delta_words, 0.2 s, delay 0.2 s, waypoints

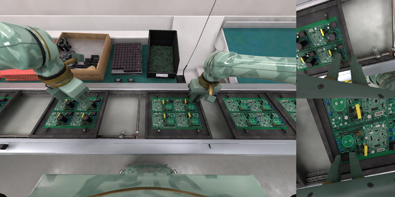R 231 416 264, 0 100 1, -100 0 1, 18. L -238 320 192, 0 100 0, 88 0 -48, 23. Base. Head 0 57. Camera 494, 0 84 54, 100 0 0

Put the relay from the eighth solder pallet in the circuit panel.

R down 3 away 1 tipnear 1 close 8 L right 0 tipaway 0 B500500500 E502500
